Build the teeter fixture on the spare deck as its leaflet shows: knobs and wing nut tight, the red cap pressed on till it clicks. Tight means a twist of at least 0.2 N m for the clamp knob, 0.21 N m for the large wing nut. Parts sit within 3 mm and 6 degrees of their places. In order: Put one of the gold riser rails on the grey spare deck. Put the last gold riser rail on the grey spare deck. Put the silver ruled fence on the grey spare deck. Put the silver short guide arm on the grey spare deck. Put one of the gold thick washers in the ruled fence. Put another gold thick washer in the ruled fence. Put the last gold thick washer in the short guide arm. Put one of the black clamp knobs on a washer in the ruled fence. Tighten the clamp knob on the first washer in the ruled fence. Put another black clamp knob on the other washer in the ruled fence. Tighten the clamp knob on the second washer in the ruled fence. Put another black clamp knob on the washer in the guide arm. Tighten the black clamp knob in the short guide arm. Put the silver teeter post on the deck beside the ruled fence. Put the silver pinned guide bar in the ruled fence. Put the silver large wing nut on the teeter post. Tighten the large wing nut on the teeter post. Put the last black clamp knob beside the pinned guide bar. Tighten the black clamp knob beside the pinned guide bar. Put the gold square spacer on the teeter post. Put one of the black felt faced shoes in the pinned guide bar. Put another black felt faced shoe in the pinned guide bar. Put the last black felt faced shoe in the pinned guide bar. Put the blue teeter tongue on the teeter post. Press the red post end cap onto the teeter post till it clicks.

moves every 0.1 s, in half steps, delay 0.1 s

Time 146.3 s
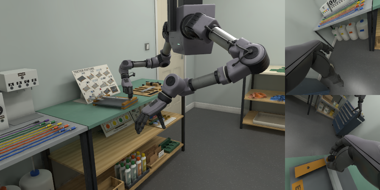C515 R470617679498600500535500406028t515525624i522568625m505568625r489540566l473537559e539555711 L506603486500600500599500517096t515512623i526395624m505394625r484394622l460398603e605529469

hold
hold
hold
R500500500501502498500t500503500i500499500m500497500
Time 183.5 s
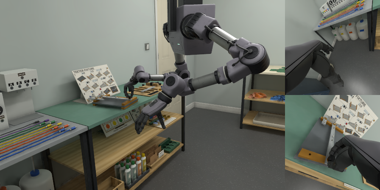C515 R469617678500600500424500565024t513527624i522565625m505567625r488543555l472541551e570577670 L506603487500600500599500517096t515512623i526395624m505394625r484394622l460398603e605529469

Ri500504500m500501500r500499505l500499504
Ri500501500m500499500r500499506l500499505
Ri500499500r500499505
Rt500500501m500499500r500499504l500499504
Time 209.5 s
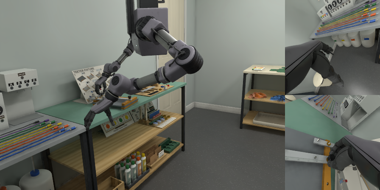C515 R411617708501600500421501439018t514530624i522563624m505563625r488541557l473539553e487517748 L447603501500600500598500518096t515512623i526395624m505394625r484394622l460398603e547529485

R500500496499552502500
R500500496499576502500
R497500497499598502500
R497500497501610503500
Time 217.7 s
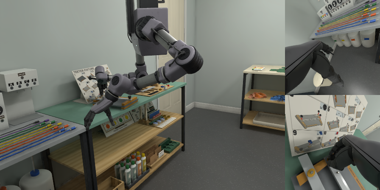C515 R410617708499600500491500600018t514531624i522563625m505564625r488543556l472540551e494579688 L447603501500600500598500518096t515512623i526395624m505394625r484394622l460398603e547529485

R503500499498496499500
R502502501500484500500t500499500i500501500m500501500
R501502498500456500500t500499500i500501500
R503500499500426500500t500496500i500503500m500503500
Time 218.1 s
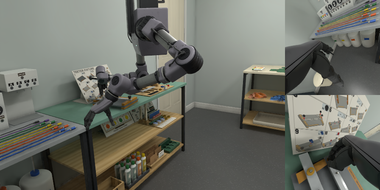C515 R410617708499600500482500598021t514529624i522564625m505566625r488543556l472540551e495578689 L447603501500600500598500518096t515512623i526395624m505394625r484394622l460398603e547529485

R503500499500404500500
R503500499500390500500
R503498499497388501500m500500499r500499503l500499502
R501498498497388501500i500501500m500499500r500497506l500499504
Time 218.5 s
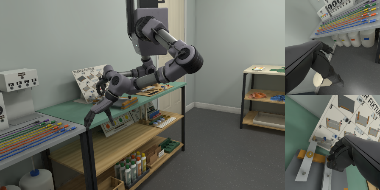C515 R411617708501600501422500562027t514526624i522567625m505569625r488543556l472540551e509569706 L447603501500600500598500518096t515512623i526395624m505394625r484394622l460398603e547529484

R501498498497386501500r500497506l500499504
R503498499497388501500r500498506l500499505
R503498499496398500500r500500505l500499504
R501500498496406498500r500500504l500499504
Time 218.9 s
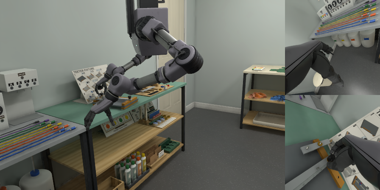C515 R411617708501600501401501485027t514525624i522568625m505568625r489540563l473539556e506540737 L447603501500600500598500518096t515512623i526395624m505394625r484394622l460398603e547529484

R498500499498426499500m500501500l500499502
R498498499497444501500
R499500502498452499500
R500500504500454500500
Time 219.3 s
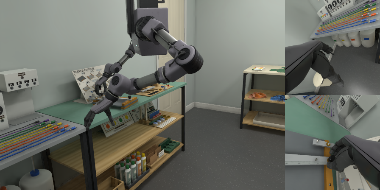C515 R411617707501600500422500438028t514525624i522568625m505569625r489540566l473538559e490520747 L447603501500600500598500518096t515512623i526395624m505394625r484394622l460398603e547529485

R499498502500454500500
R499498502501446498500
R501498498501436498500
R502498496498432499500
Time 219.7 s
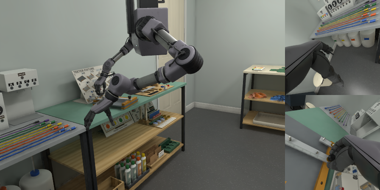C515 R411617708500600501450501413028t514525624i522568625m505569625r489540566l473538559e482517748 L447603501500600500598500518096t515512623i526395624m505394625r484394622l460398603e547529485

R501498498498420499500
R500500500501408498500
R500500500501406498500
R500500500501420498500
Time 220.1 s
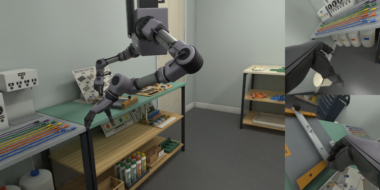C515 R411617708499600500510500400028t514525624i522568625m505569625r489540566l473538559e481537740 L447603501500600500598500518096t515512623i526395624m505394625r484394622l460398603e547529485

R499500502502444496500
R499500502502474496500t501500500
hold
hold
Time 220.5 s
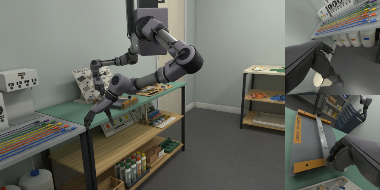C515 R411617708500600500542500409028t515525624i522568625m505569625r489540566l473538559e475549731 L447603501500600500598500518096t515512623i526395624m505394625r484394622l460398603e547529485

hold
Rt500504500i500497500m500496500
R500500500502502501500t500505500i500496500m500495500
R500500500502504501500i500496500m500495500
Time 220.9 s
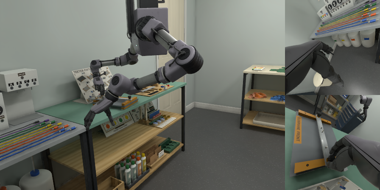C515 R411617708500600500542500409025t515526624i522567625m505567626r489540566l473538559e475550730 L447603501500600500598500518096t515512623i526395624m505394625r484394622l460398603e547529485

R500500500500512500500t500501500i500501500m500499500
R501502498500538500500t500505499i500499500m500499499r500500499
R503502499500564500500t501511497i500497499m500497498r500500497l500500498
R503500499498584499500t501515495i500494498m500495497
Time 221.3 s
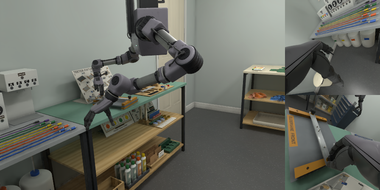C515 R411617708500600501522501403021t515528625i522565625m505564625r489540566l473538559e477546733 L447603501500600500598500518096t515512623i526395624m505394625r484394622l460398603e547529485

R501500498497594501500t501513496m500495498r500500497l500500497
R500498496499586502500t501512497i500495499m500492498r500500497
R499498497499566502500l500500498
R499500497499554502500m500491497r500500497l500500498
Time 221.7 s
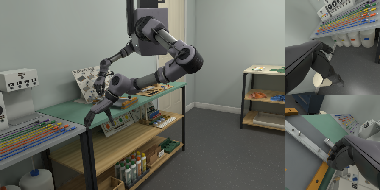C515 R411617708501600501462501408017t515531624i522562624m505564625r489540561l473538556e483525745 L447603501500600500598500518096t515512623i526395624m505394625r484394622l460398603e547529484

R500500500500550500500t502513497m500492497r500501497l500500498
R498500499500550500500l500501498
R499500497499548502500r500501497l500501498
R502500496499546502500
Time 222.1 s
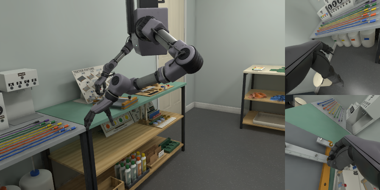C515 R411617708501600500430501428017t515531624i522562625m505563625r488541558l473538554e483515748 L447603501500600500598500518096t515512623i526395624m505394625r484394622l460398603e547529485

R499500497499546502500t501512496m500493497r500501498l500501498
R499500497499546502500t501511497i500497499
R499500497500560500500t501510497r500502499
R498502499500586500500t502510497l500501499
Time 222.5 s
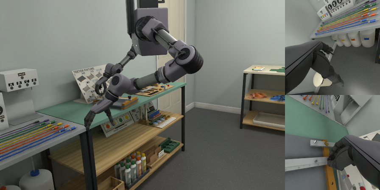C515 R411617708501600500410501456017t514531624i522562625m505564625r488542556l472539552e494524746 L447603501500600500598500518096t515512623i526395624m505394625r484394622l460398603e547529485

R498502499501606503500
R498500499502612501500
R498500499500614500500t501512497i500496499m500492497
R497500501500612500500i500495499
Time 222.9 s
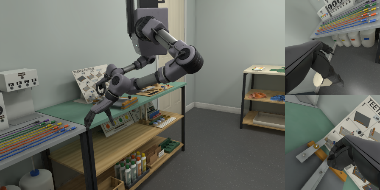C515 R411617707500600499405500531017t515531624i522562625m505564625r488543555l472540551e510549729 L447603501500600500598500518096t515512623i526395624m505394625r484394622l460398603e547529485

R497500501501614498500
R499500502502612496500
R500500500502602496500
R501500498502586496500
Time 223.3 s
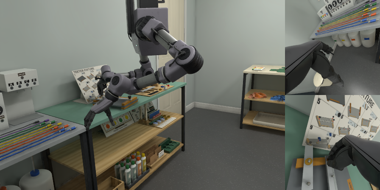C515 R410617708499600499458501591017t515530624i522562625m505563625r488543555l472540551e505573699 L447603501500600500598500518096t515512623i526395624m505394625r484394622l460398603e547529485

R501500498501558498500t501510497i500497499m500493497
R501500498501528498500
Rt501509497m500493497
hold
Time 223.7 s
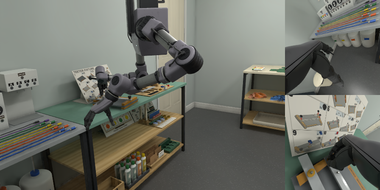C515 R410617708499600500492500600017t515531624i522563625m505564625r488543555l472540551e494579688 L447603501500600500598500518096t515512623i526395624m505394625r484394622l460398603e547529485

hold
Rt500505499i500498500m500496499
R501500498500498500500t500500501i500500501m500499500
R501500498500496500500t500499500i500501500m500501500
R503500499498490499500
R503502499499464497500t500499499i500501499m500501499
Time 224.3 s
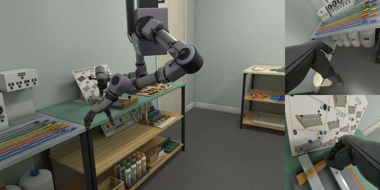C515 R410617708499600500490500600020t515530625i522564626m505565626r488543555l472540551e494579688 L447603501500600500598500518096t515512623i526395624m505394625r484394622l460398603e547529485

R501502498500434500500i500501500m500501500
R501500498500410500500t500496500i500503500m500503500
R503500499500396500500i500503500m500503500
R503498499499390502500
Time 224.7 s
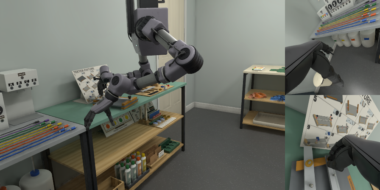C515 R410617708500600500449500586023t515528624i522566625m505567625r488543555l472540551e504574697 L447603501500600500598500518096t515512623i526395624m505394625r484394622l460398603e547529484

R503498499497388501500m500501500r500498503l500499503
R501498498497386501500m500499500r500497506l500499504
R501498498497388501500m500499500r500498507l500499504
R503500499497394501500r500498506l500499505
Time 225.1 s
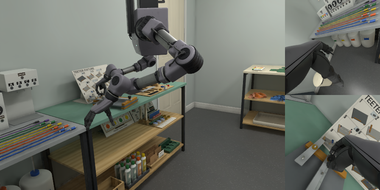C515 R411617708501600501402501521028t515525624i522568625m505569625r488542558l473539553e511551727 L447603501500600500598500518096t515512623i526395624m505394625r484394622l460398603e547529484

R502500501496404500500r500499505l500499504
R500498500498416499500l500499504
R497498501498436499500
R499500502498450499500
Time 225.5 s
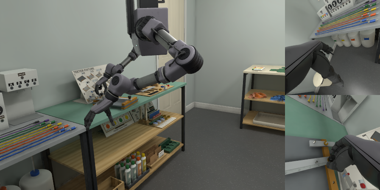C515 R411617707501600501413501452028t515525624i522568625m505568625r489540565l473538558e495524746 L447603501500600500598500518096t515512623i526395624m505394625r484394622l460398603e547529484

R499500502500452500500
R500500504501452498500
R501498503501446498500
R500498500498438499500
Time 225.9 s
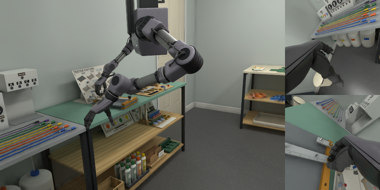C515 R411617708500600501436501423028t515525624i522568625m505568625r489540566l473538559e483516748 L447603501500600500598500518096t515512623i526395624m505394625r484394622l460398603e547529485

R499498497498432499500
R502498496499422497500
R500498500499408497500
R499500502499408497500
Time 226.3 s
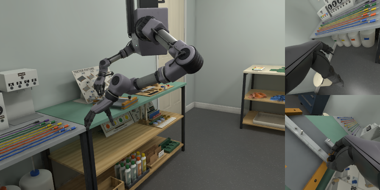C515 R411617708500600501482501402028t515525624i522568625m505568625r489540566l473538559e483530743 L447603501500600500598500518096t515512623i526395624m505394625r484394622l460398603e547529485

R500500500501418498500
R500500500501440498500
R499500502501472498500
hold
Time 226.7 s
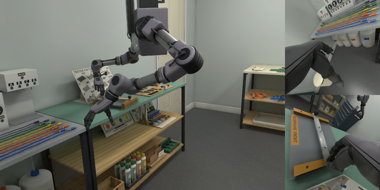C515 R411617708500600499539499408028t515525624i522568625m505568625r489540566l473538559e476549731 L447603501500600500598500518096t515512623i526395624m505394625r484394622l460398603e547529485

R500500500503500499500
hold
R500500500
Rt500503500i500497500m500497500
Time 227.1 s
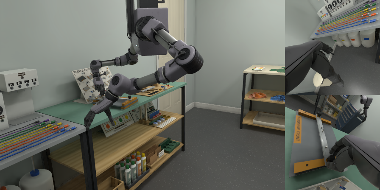C515 R411617708500600500542500409028t515525624i522568625m505568625r489540566l473538559e475550730 L447603501500600500598500518096t515512623i526395624m505394625r484394622l460398603e547529485

Rt500504500i500495500m500495500
R500500500500504500500t500504500
R500500500500506500500t500501500i500500499m500500499
R500500500500520500500t500505498i500500499m500500499r500500499l500500499
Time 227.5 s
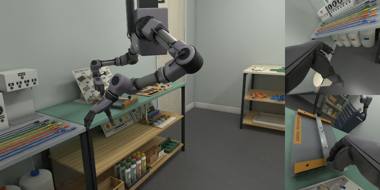C515 R411617708500600500540500408022t515527624i522564625m505564625r489540566l473538559e475550730 L447603501500600500598500518096t515512623i526395624m505394625r484394622l460398603e547529485

R501502498500548500500t501510497i500497499m500497498r500500497l500500497
R503500499500574500500t501514496i500495499m500495498
R503500497500592500500m500496499r500500497
R502500496498592499500i500496499m500495498r500500497l500500498
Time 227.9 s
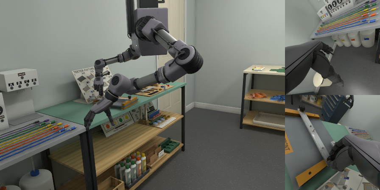C515 R411617708501600501500501400018t515530623i522562624m505564624r489540563l473538557e480541738 L447603501500600500598500518096t515512623i526395624m505394625r484394622l460398603e547529484

R501500498497576501500l500500498
R501500498499562502500m500494498r500500497l500500498
R501500498499554502500i500496499r500501497l500500498
R501500498499552502500l500501498
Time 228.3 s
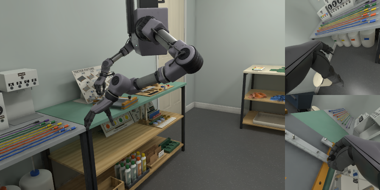C515 R411617708501600501449501414018t514530623i522562624m505564624r489540560l473538555e483520747 L447603501500600500598500518096t515512623i526395624m505394625r484394622l460398603e547529484

R499500497499550502500
R500500496499546502500i500495499m500493498r500501498l500501498
R500500496499546502500
R500500496499548502500
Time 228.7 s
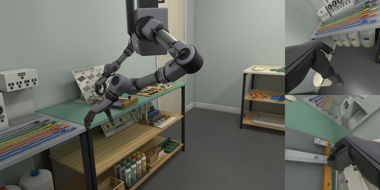C515 R411617708501600500422501438017t514530623i522562624m505564624r488541557l473539552e487518748 L447603501500600500598500518096t515512623i526395624m505394625r484394622l460398603e547529485

R499500497500556500500t502512498r500502499l500501499
R499500497500576500500
R499502497502598501500
R499502497501608503500
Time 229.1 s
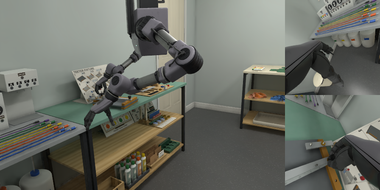C515 R411617708501600499402501482017t514530624i522562625m505564625r488543556l472540551e501531742 L447603501500600500598500518096t515512623i526395624m505394625r484394622l460398603e547529485

R498500499501612503500t503512496i500494498m500492497
R497502501502614501500
R498502499501614498500
R500500500501614498500
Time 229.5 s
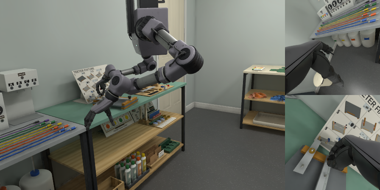C515 R410617708500600499420501561017t515530624i522562625m505563625r488543556l472540551e511561716 L447603501500600500598500518096t515512623i526395624m505394625r484394622l460398603e547529485

R500500500503608499500
R501502498503594499500
R501500498501568498500
R501500498501540498500t500512497
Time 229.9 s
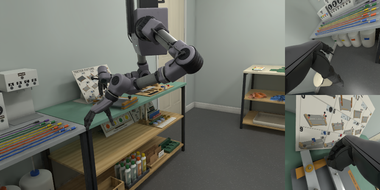C515 R410617708499600499481501598017t516531624i522562625m505563625r488543556l472540551e499577691 L447603501500600500598500518096t515512623i526395624m505394625r484394622l460398603e547529485

hold
hold
Rt501508498i500496499m500494498
R501500498501498498500t500502500i500499500m500498500
R501500498501496498500t500499500i500501500m500501500
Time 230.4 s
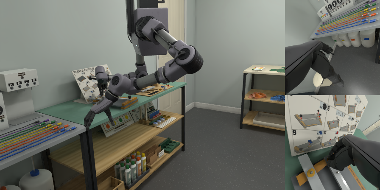C515 R410617708499600500492500600017t515531624i522562625m505563625r488543556l472540551e494579688 L447603501500600500598500518096t515512623i526395624m505394625r484394622l460398603e547529485

R501502498500490500500
R501502498500464500500t500499500i500501500
R501500498500434500500i500501500m500501500
R503500499500410500500t500497500i500502500m500502500
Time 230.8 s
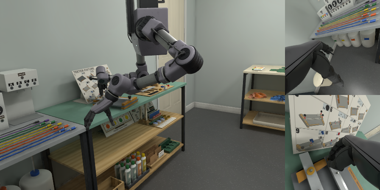C515 R410617708500600500479500598021t515529624i522564625m505565625r488543556l472540551e497578690 L447603501500600500598500518096t515512623i526395624m505394625r484394622l460398603e547529485

R503500499500396500500
R503500499497390501500m500502499
R501498498497386501500i500501500m500501500r500499502l500499502
R503498499497386501500i500501500r500499505l500499504
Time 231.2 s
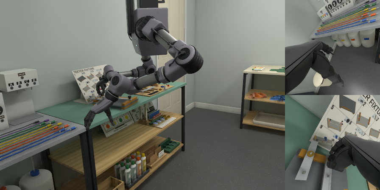C515 R410618707500600500419500559025t515526624i522566625m505567625r488543556l472540551e511565711 L447603501500600500598500518096t515512623i526395624m505394625r484394622l460398603e547529484

R503498499497390501500t500499500i500502500r500499505l501498505
R503498499498396499500r500499505l500499505
R500500500498402499500r500499505l500499504
R498500499496420500500r500499504l500500503
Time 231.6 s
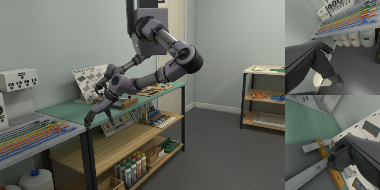C515 R411617707501600501402501481027t515526624i522568625m505568625r488542561l473538556e504535740 L447603501500600500598500518096t515512623i526395624m505394625r484394622l460398603e547529484

R499498502497436501500r500499504
R500498504500448500500r500499502l500500501
R498500504501452498500
R499500502501452498500
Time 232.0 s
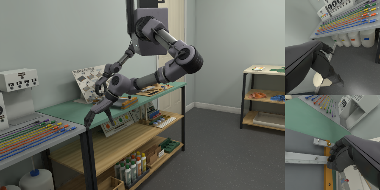C515 R411617708500600500424500435027t515526624i522568625m505568625r489540566l473538559e488519748 L447603501500600500598500518096t515512623i526395624m505394625r484394622l460398603e547529485

R500498500499444497500
R500498500499434497500
R501498498498430499500
R501498498498422499500
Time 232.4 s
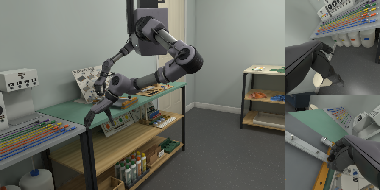C515 R411617708500600501456501410027t515526624i522568625m505568625r489540566l473538559e483522747 L447603501500600500598500518096t515512623i526395624m505394625r484394622l460398603e547529485

R500498500499408497500
R500500500501408498500
R500500500501418498500
R499500502502444496500
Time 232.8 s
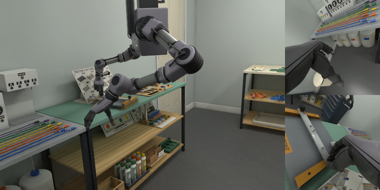C515 R411617708499600500518500402028t515525624i522568625m505568625r489540566l473538559e480542736 L447603501500600500598500518096t515512623i526395624m505394625r484394622l460398603e547529485

R499500502502476496500
hold
hold
R498500499
